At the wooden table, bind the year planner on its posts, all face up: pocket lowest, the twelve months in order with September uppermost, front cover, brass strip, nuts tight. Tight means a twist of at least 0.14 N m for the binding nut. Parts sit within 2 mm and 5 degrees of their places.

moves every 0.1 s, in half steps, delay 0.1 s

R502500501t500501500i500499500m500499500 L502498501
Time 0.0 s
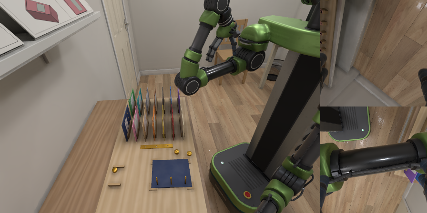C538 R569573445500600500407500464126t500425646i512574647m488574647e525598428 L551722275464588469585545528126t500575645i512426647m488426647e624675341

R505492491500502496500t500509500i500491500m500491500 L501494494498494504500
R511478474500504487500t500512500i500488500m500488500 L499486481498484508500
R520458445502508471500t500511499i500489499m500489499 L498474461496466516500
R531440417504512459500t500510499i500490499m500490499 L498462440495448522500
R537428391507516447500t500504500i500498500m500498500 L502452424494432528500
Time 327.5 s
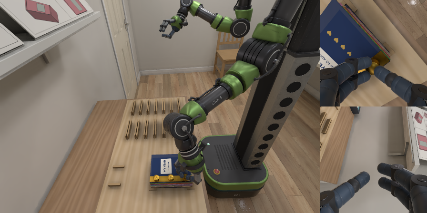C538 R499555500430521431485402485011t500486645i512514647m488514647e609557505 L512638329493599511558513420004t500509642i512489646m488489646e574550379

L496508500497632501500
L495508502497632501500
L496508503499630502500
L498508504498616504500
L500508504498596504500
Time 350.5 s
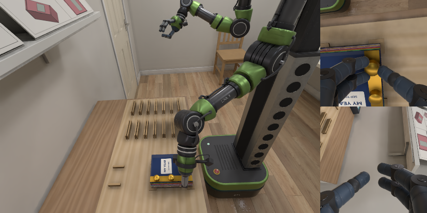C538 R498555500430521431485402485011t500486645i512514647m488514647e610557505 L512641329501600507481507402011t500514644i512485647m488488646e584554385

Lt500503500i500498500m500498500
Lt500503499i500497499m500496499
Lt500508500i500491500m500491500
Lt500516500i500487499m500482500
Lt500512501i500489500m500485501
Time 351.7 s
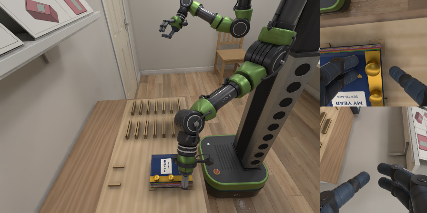C538 R498555500430521431485402485011t500486645i512514647m488514647e610557505 L512640329501600507481507402045t500531645i512470647m488470647e584554385

L502454501
L508434498
L522412496
L538402493
L549402490
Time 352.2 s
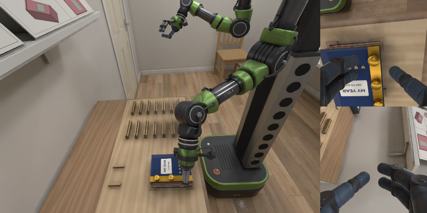C538 R498555500430521431485402485011t500486645i512514647m488514647e610557505 L513630329501600507481507402045t500531645i512470647m488470647e588555387

L549418490
L540440492
L526462493
hold
L505492498
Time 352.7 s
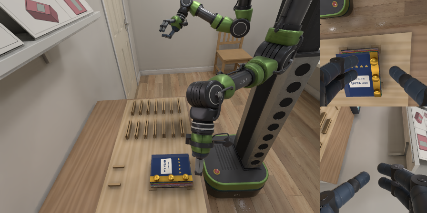C538 R499555500430521431485402485011t500486645i512514647m488514647e610557505 L521614327501600507481507402045t500531645i512470647m488470647e595556390

hold
hold
hold
hold
hold
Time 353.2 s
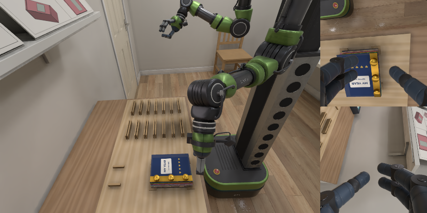C538 R498555500430521431485402485011t500486645i512514647m488514647e610557505 L522613327501600507481507402045t500531645i512470647m488470647e595556391

hold
hold
hold
hold
hold
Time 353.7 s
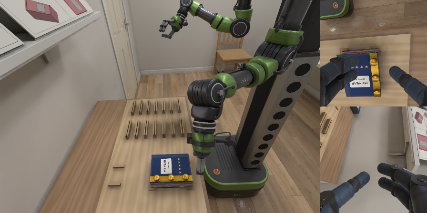C538 R499555500430521431485402485011t500486645i512514647m488514647e610557505 L522613327501600507481507402045t500531645i512470647m488470647e595556391

done
